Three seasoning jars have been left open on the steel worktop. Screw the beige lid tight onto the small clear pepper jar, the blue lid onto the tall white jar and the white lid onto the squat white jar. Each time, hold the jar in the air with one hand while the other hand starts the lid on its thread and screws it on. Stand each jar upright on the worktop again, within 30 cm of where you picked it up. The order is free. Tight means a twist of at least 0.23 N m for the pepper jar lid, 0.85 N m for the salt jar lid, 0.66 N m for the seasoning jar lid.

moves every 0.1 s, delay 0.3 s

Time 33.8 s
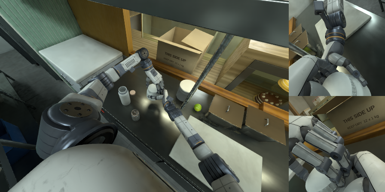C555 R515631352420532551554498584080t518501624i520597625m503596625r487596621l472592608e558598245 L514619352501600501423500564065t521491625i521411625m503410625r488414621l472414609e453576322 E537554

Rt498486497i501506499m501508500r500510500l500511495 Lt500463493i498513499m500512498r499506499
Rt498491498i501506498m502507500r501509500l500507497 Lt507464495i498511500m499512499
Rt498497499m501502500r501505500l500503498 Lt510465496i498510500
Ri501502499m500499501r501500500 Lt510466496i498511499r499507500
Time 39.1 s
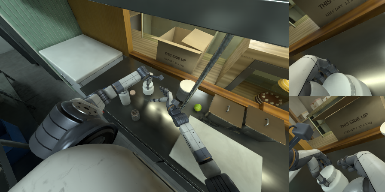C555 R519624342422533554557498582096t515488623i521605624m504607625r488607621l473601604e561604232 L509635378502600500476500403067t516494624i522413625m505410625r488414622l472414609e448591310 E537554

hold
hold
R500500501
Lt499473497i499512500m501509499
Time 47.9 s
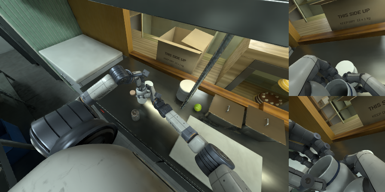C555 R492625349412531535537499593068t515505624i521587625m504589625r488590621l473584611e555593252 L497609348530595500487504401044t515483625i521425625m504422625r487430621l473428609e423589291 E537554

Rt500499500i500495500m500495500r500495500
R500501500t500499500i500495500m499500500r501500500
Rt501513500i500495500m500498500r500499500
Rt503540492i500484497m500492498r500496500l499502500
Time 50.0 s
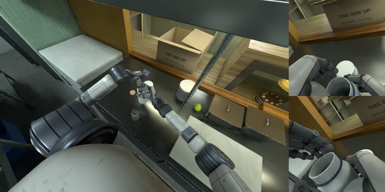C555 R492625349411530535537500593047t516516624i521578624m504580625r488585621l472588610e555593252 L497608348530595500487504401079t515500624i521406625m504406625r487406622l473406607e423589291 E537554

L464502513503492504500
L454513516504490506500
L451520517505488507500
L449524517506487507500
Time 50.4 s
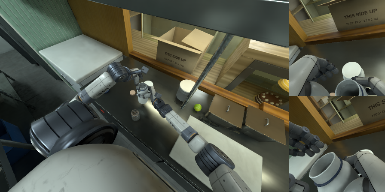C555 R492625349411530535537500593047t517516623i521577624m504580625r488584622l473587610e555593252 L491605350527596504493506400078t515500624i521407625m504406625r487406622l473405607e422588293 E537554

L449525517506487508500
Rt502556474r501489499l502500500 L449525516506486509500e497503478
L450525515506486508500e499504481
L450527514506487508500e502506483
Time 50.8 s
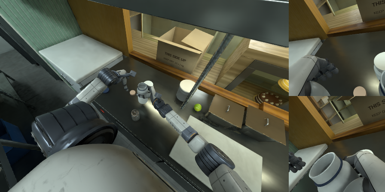C555 R492625349411530535537500593047t517516623i521577624m504580625r488584622l473587610e555593252 L469614359516597515510514401078t515500624i521407625m504406625r487406622l473405607e418589281 E537554

L450527514506487508500e505508487
L451526514506488507500e506508491
L453526513505489506500e506507495
L456524512504492505500
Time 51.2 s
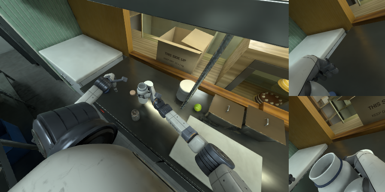C555 R492625349411530535537500593047t515516623i521577624m504580625r488585622l473589609e555593252 L446625366500597526527525407078t515500624i521407625m504406625r487406622l473405607e417591272 E537554

L463520510503495503500
L478512506
Rt504555475l500497501
L500499500500499501500
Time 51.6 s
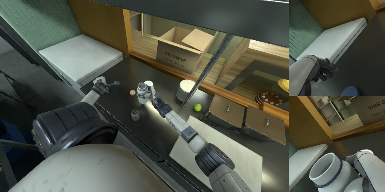C555 R492625349411530535537500593047t515516623i521577624m504580625r488585622l473589609e555593252 L426636372489594531538533414078t515500624i521407625m504406625r487406622l473405607e419593270 E537554

hold
hold
L498510509493502497500
L495520518486504494500
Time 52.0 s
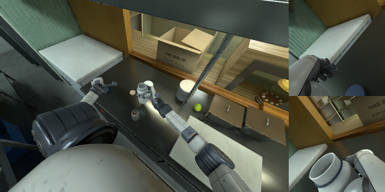C555 R492625349411530535537500593047t515516623i521577624m504580625r488585622l473589609e555593252 L422638373487594531539534415078t515500624i521407625m504406625r487406622l473405607e420594270 E537554

L493523521483505493500
L494523518482505494500
L495522512486503495500
L497522506492502497500
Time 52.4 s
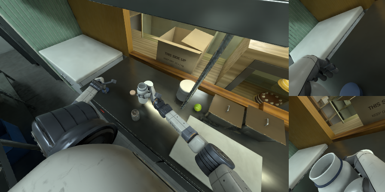C555 R492625349411530535537500593047t515516623i521577624m504580625r488585622l473589609e555593252 L421644378493598518537520409078t515500624i521407625m504406625r487406622l473405607e418591278 E537554

L499520501496501498500
L500514500
L500508499
hold
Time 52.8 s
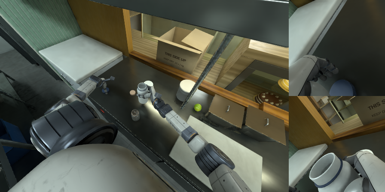C555 R492625349411530535537500593047t515516623i521577624m504580625r488585622l473589609e555593252 L420654382500600501533501406078t515500624i521407625m504406625r487406622l473405607e420585293 E537554

L500501499
hold
Lt500495500i500505500m500505500r500504500l500504502
L500502499
L499502499t500495500i500505500r500504500
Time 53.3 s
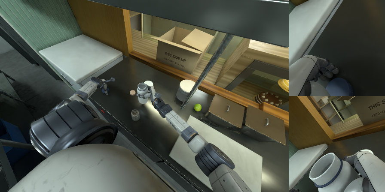C554 R492625349411530535537500593047t515516623i521577624m504580625r488585622l473589609e555593252 L420657382501600500533500406078t515500624i521407625m504406625r487406622l473405607e422587294 E537554

Lt500495500i500505500m500505500r500504500l500507501
Lt500495500i500505500m500505500r500504500
Lt500496500i500505500m500505500r500504500l500505500
Lt500496500i500505500m500505500r500504500l499504500
Lt500496500i500505500m500505500r500505500l499505500
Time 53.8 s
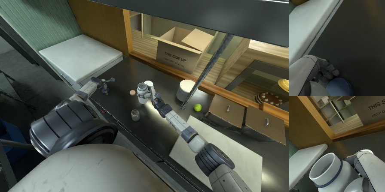C554 R492625349411530535537500593047t515516623i521577624m504580625r488585622l473589609e555593252 L419657382501600501533501406068t515494624i521413625m504410625r487411622l473411609e422587294 E537554

Rt505556475m501480493r502488498l501498500 Lt500496500i500505500m500505500r500505500l500505500
L500502499t500496500i500505500m500505500r500505500l500505500
Lt500496500i500505500m500505500r500505500l500505500
Lt500501500i500505500m500499500r500505500l500505500
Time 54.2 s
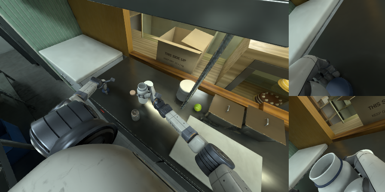C554 R492625349411530535537500593047t515516623i521577624m504580625r488585622l473589609e555593252 L419657382501600501533501406058t515490624i521417625m504416625r487416622l472418609e422587294 E537554

Lt500497500i500501500m501500500l500499500
Lt500490499i500504500m500502500
Lt500483498i500507499m500505499
Lt501482498i500509499m500506499
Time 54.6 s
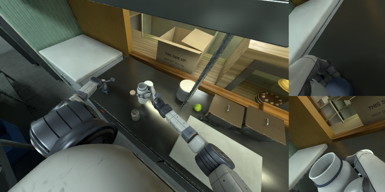C554 R492625349411530535537500593047t516516623i522577624m505579625r489584621l473588609e555593252 L419657382501600501533501406054t515489624i521420625m504419625r487423622l473425609e422587294 E537554

Lt501482498i500511499m500508499r500502500l500502500
Lr500503499
hold
Lr501503499
hold
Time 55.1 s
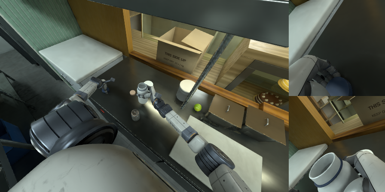C554 R492625349411530535537500593047t516516623i522577624m505579625r489584621l473588609e555593252 L419657382501600501533501406051t516486624i521420625m504418625r487424622l473423609e422587294 E537554

hold
R502500501 L501492499
R503500501 L504481498500500500500
R504500501 L517471496503501500500
R505500501 L532468491505502500500
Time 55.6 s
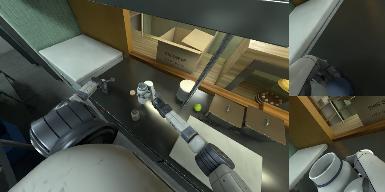C554 R492625349411530535537500593047t516516623i522577624m505579625r489584621l473588609e555593252 L419656382501600500534500406051t516486625i521421625m504419625r488425621l473424609e422587294 E537554

R506500501 L542467487507503500500
R505501501500501500500 L547466486509503499500
R505501502 L549466485511504499500
R506501502500502500500 L549465485511505499500e502507487
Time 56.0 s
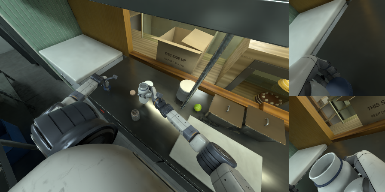C555 R494625350411530535537500593047t516516623i522577624m505579625r489584621l473588609e556592253 L429644379500600506531505405051t516486625i521421625m504419625r488426621l473424609e417585289 E537554

R507500502500502500500 L549466485510506499500e503505494
R508501501500503500500 L549468486508506499500
R509501502501503500500 L551467486506506499500
R509501502501503500500 L551468485503506500500
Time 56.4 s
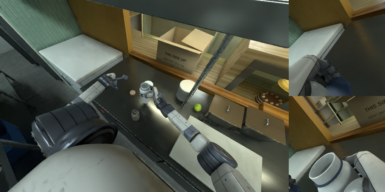C555 R497626350412530537539500592047t516516623i522577624m505579625r489584621l473588609e556592253 L450629372502598522526521406051t516486625i521421625m504419625r488426621l473424609e417589281 E537554

R511500503501504500500 L551469484500506500500e515503525
R511500503500504500500 L551471484498506499500e520503531
R511499502500504500500 L551474483496506499500
R510497502501504500500 L552476482495505499500t500482497r500501500
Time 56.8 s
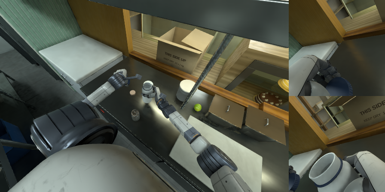C555 R501627352414529542543499590047t516516623i522577624m505579625r489584621l473588609e556593251 L472614366504596529517528406051t516486625i521421625m504419625r488426621l473424609e422592284 E537554

R509496501501503500500 L552480480494505499500
R508494501500502500500l501500500 L552483479494505499500
R507494501500502500500 L545491482495503499500
R505494500 L536498486497502499500
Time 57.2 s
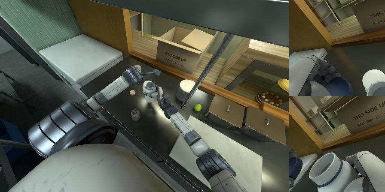C555 R505626353416529547549498587047t516516623i522577624m505579625r489584621l473588609e556596249 L495603357507597523510522403051t516486625i521421625m504419625r488425621l473424609e435594298 E537554

R503496500 L520501492
hold
hold
L499500500
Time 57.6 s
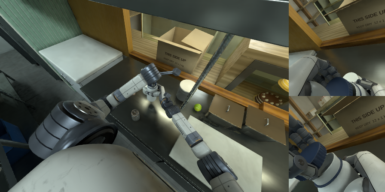C555 R508624353417528549550498586047t515516623i522577624m505580625r489585621l474589609e557597247 L513600350509598517506516402051t516486624i521421625m504419625r488425622l473424609e454597306 E537554

L500501500
L499503500502500498500
L498506501504500496500
L498507500
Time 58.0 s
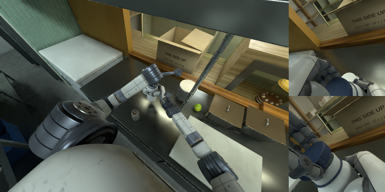C555 R508623353417528549550498586047t515516623i522577624m505580625r489585621l474589609e557597247 L513600350509598517506516402051t516486624i521421625m504419625r488425622l473424609e456597306 E537554

L500506500501500499500
L501504502
L502503503499500500500
L502502503496500502500
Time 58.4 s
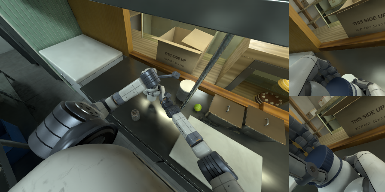C555 R508623353417528549550498586047t515516623i522577624m505580625r489585621l474589609e557597247 L513603350513597520506520402051t516486624i521421625m504419625r488425622l473424609e452598303 E537554

L502502503493500504500
L502502503492500504500
L501503502492501504500e509494509
L500503501493500504500
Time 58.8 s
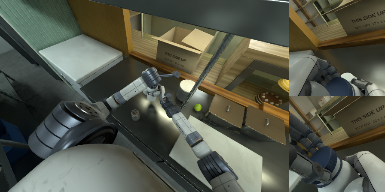C555 R508623353417528549550498586047t515516623i522577624m505580625r489585621l474589609e557597247 L514604351511598516506516401051t516486624i521421625m504419625r488425622l473424609e453598303 E537554

L500503501495500503500
hold
hold
hold
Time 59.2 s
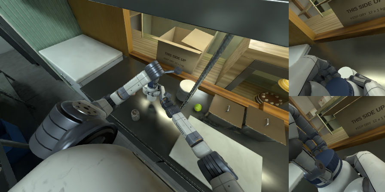C555 R508623353417529549550498586047t515516623i522577624m505580625r489585621l474589609e557597247 L514605352505600505505505400050t516486624i522422625m503419625r488425622l473424609e458596307 E537554

hold
L499500499500514501500
L499501498500530501500
L498501498500544501500t497482497m501507498
L497501498500553501500
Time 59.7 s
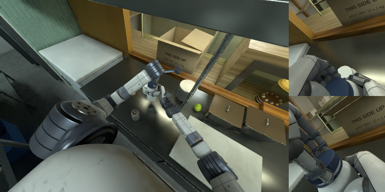C555 R508624353417528549550498586047t515516623i522577624m505580625r489585621l474589609e557597247 L514606352504600504502504400051t516486624i522422625m503419625r488425622l473424609e458596307 E537554

L497501498501556500500
L497501499501556500500
L496501500501554501500e489481511
R502498500t505556476i498468491l499499500 L496500501501553500500e505486515
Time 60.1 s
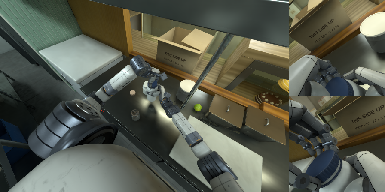C555 R508624353418529549550498586047t515516623i522577624m505580625r489585621l474589609e557597247 L513606350504600501438503422051t517486624i522422625m504419625r488425622l473424609e443592307 E537554

L497501501501554500500e518489519
L497501501501557501500
L497501502501558501500
L498501502501559501500
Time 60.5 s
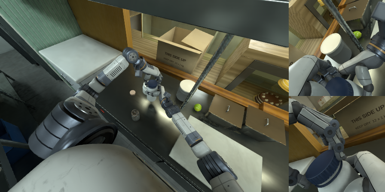C555 R508624353417529549550499586047t515516623i521577624m505579625r489585621l473589609e557597247 L512606350504600499400504491051t516486624i522421625m504419625r488425622l473424609e437584311 E537554

L498500502501553501500e542478522
L499500502501543501500e532475517
L499500501501527501500
L499500501
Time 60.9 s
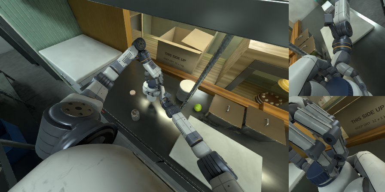C555 R508624353418529549551498586047t515516623i520577624m504579625r489584621l472588609e557597247 L511606351502600498429502570051t516486624i522421625m504419625r487424622l473424609e453577322 E537554

Rl502500500 L499500500500502500500
R500499499
Lt500485498i499509499m501508499
Lt500493500i499504500m500503500r500501500
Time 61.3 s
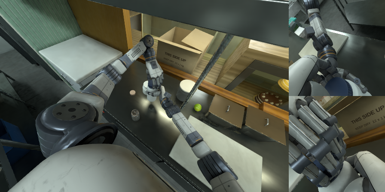C555 R508624353418529549551498586047t515516623i520577624m504579625r489584621l472588609e557597247 L511606351501600499455502589051t515486624i522421625m504418625r487424622l473424609e462570326 E537554

Lt500501500i500499500m500499500r500499500
Lt500502500i500497500m500497500r500497500l500497500
Lt500504500i500496500m500496500r500495500l500495500
Lt500513500i500488500m500488500r500483500l500483499
Lt500511500i500489500r500486500
Lt500507500i500493500m500496500
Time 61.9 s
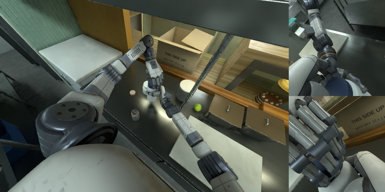C555 R508624353417528549550498586047t515516623i520577624m504579625r489584621l474589609e557597247 L511606351501600498455502589054t515487624i522419626m504417625r487423622l473424609e462570326 E537554

Ll500498499
L501500500500491500500e487496500
Rt505555476l499500500 L501501499500478500500
L500500499500466499500
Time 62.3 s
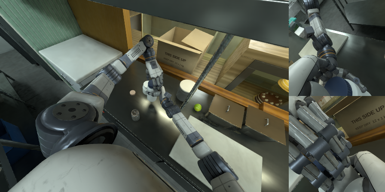C555 R509624353417528549550498586047t515516623i520577624m504579625r489584621l474589609e557597247 L511606351501600499455501589076t515498625i522408626m504406625r487408622l473408608e462570326 E537554

L501500498500456499500e455507486
L501500498499451499500
L501500499499450499500
L502500500499453499500
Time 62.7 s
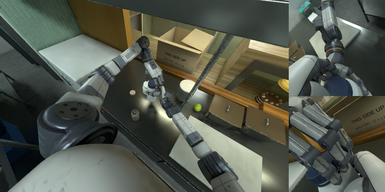C555 R508624353417528549550498586047t515516623i520577624m504579625r489584621l473589609e557597247 L511607351501600499430502572076t515499625i522408626m504408625r487407622l473410609e453571325 E537554

L503499500499455498500
L503499499500457498500
L502499499499458499500
L502499499499458499500
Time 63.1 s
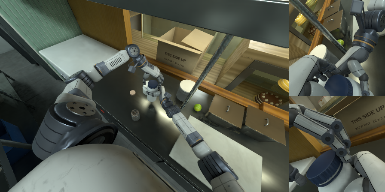C555 R508624353417528549550498586047t515516623i520577624m504579625r489584621l473589609e557597247 L512607351502600499400502506076t515499625i522408626m504408625r487407622l473410609e434571317 E537554

L503500501499456499500
L503500501499454499500
L502499503499451499500
L501500503499451499500
